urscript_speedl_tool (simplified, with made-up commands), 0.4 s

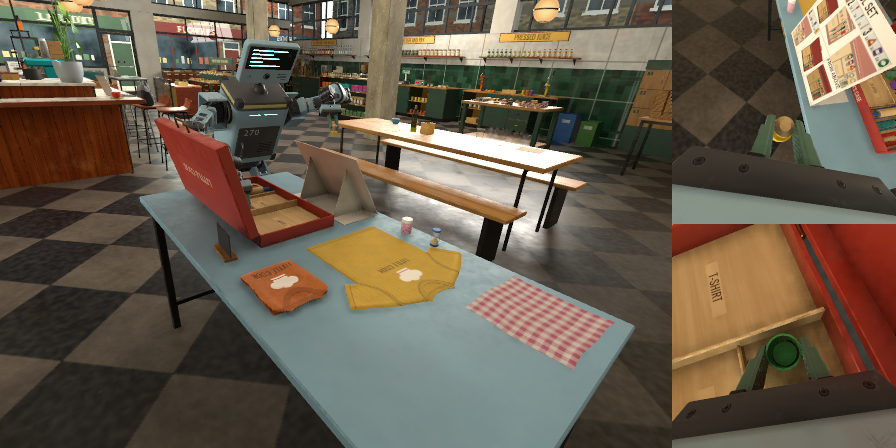R -360 558 1338, 32 79 -52, -84 -1 -54, 43. L 2 298 1939, 23 74 -63, -94 0 -33, 25. Base. Camera 588, 2 41 91, 100 -4 0

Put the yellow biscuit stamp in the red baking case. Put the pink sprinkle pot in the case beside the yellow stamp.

right: speedl(in_tool([0.000, 0.000, 0.000, 0.00, 0.00, 0.00]), a=5)
right: rq_move(126)
left: speedl(in_tool([0.000, 0.000, 0.000, 0.00, 0.00, 0.00]), a=5)
left: rq_move(230)
set_base([0.000, 0.000, 0.000])
